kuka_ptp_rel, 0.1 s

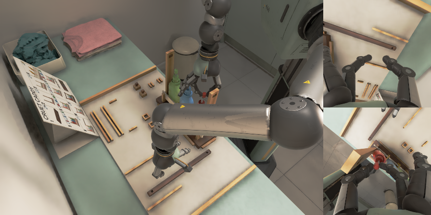R joints 109 -3 -104 105 -57 9 -144, 381 165 282, 1 24 -97, 97 -25 -6, 10, tips 0 -17 144, 23 86 141, 0 11 147, -23 87 141. L joints 99 52 -124 88 -64 7 -8, 540 391 145, -2 0 -100, 69 72 -1, 25, tips 0 23 145, 23 -102 129, 0 -20 147, -23 -102 129. Torso joints 843. Base. Camera 569 718 949, -3 -60 -80, -100 7 -1

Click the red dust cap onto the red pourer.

R: PTP_REL {A1 0.14, A2 -0.20, A3 -0.13, A4 0.07, A5 -0.18, A6 -0.25, A7 0.13}
R: GRIP(0.0)
L: GRIP(25.1)
